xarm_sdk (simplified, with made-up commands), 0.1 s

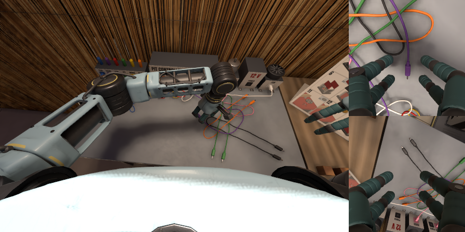R 261 -423 214, 0 0 -100, -30 95 0, 40, tips 18 -28 131, 19 28 131, -19 28 131, -19 -29 131. L 368 -133 54, 0 1 -100, -59 81 0, 41, tips 18 28 131, 19 -28 131, -19 -28 131, -19 28 131. Base. Head 0 63. Camera 116 -2 543, 45 0 -89, 0 -100 0
right.set_servo_cartesian([260.6, -423.2, 213.7, 180.0, 0.2, -162.7])
right.set_gripper_position(303)
right.move_thumb(18.4, -28.3, 130.9)
right.move_index(18.6, 27.7, 131.0)
right.move_middle(-18.6, 28.3, 131.2)
right.move_ring(-18.6, -28.6, 130.8)
left.set_servo_cartesian([368.0, -133.5, 53.6, 179.8, 0.3, -144.0])
left.set_gripper_position(309)
left.move_thumb(18.4, 28.4, 130.8)
left.move_index(18.6, -28.4, 131.0)
left.move_middle(-18.6, -28.2, 131.1)
left.move_ring(-18.6, 28.2, 131.0)
base.move(0.0, 0.0, 0.0)
head.move(-0.1, 63.1)

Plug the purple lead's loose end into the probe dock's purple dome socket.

right.set_servo_cartesian([260.4, -423.5, 213.6, 180.0, 0.1, -162.8])
right.set_gripper_position(306)
right.move_index(18.6, 28.0, 131.1)
right.move_middle(-18.6, 28.4, 131.5)
right.move_ring(-18.6, -29.1, 130.6)
left.set_servo_cartesian([368.5, -133.0, 53.4, 179.9, 0.3, -144.0])
left.set_gripper_position(312)
left.move_thumb(18.4, 28.8, 131.5)
left.move_index(18.6, -29.2, 131.1)
left.move_middle(-18.6, -28.1, 131.2)
left.move_ring(-18.6, 28.7, 130.9)
base.move(0.1, 0.0, 0.0)
